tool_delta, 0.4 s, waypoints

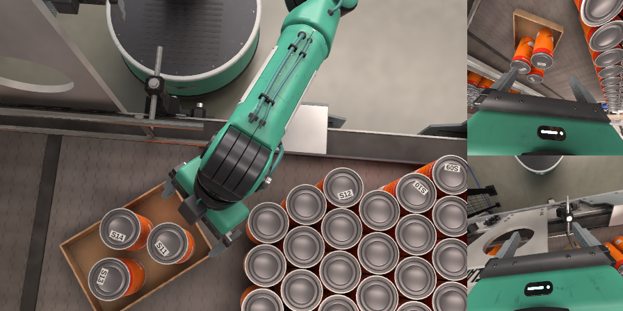R -258 805 424, 0 100 0, 100 0 -8, 110. L -68 809 62, -33 90 -29, 64 -1 -77, 110. Camera 1074, 0 98 20, 100 0 0

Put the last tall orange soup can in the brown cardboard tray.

R500500500 L504502488501500500500
